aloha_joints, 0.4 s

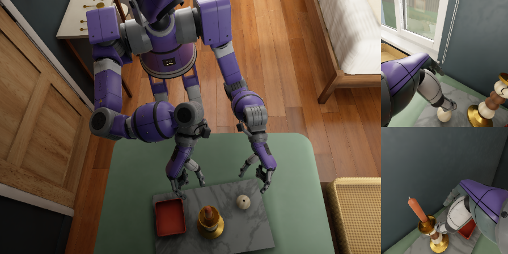R joints 103 12 -67 94 -157 112 -42, 622 -8 1100, 60 28 -75, 39 -92 -4, 31, tips 15 15 125, 15 79 125, 6 44 75, -10 40 66. L joints 43 13 1 113 16 -66 55, 610 191 978, 51 -55 -66, -81 -58 -14, 48, tips 15 -4 125, 15 -90 126, 6 -44 74, -10 -40 66. Torso joints 436. Base. Camera 813 16 1828, -48 1 -88, 19 98 -9
[0.752, 0.222, 0.014, 1.965, 0.279, -1.156, 0.957, 0.50, 0.015, -0.004, 0.125, 0.015, -0.090, 0.126, 0.006, -0.044, 0.074, -0.010, -0.040, 0.066, 1.794, 0.203, -1.165, 1.641, -2.745, 1.963, -0.735, 0.32, 0.015, 0.015, 0.125, 0.015, 0.079, 0.125, 0.006, 0.044, 0.075, -0.010, 0.040, 0.066, 0.436, 0.000, 0.000, 0.000]

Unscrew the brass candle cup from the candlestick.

[0.882, 0.209, -0.233, 1.715, 0.238, -1.064, 1.099, 0.50, 0.015, -0.004, 0.125, 0.015, -0.090, 0.126, 0.006, -0.044, 0.074, -0.010, -0.040, 0.067, 1.931, -0.044, -1.316, 1.140, -2.640, 1.957, -0.627, 0.32, 0.015, 0.015, 0.125, 0.015, 0.078, 0.126, 0.006, 0.044, 0.074, -0.010, 0.040, 0.067, 0.436, 0.000, 0.000, 0.000]
